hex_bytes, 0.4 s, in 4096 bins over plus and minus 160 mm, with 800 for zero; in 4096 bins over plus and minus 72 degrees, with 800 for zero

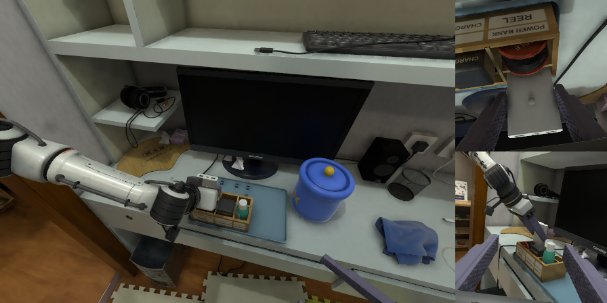R 167 418 93, -72 0 70, 70 0 72, 93. L -66 498 374, 17 71 69, -97 0 24, 67. Base. Head 14 42. Camera 607, 0 67 74, 100 0 0

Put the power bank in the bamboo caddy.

80080080080080080046F80580280A8008008003F5800800800800800
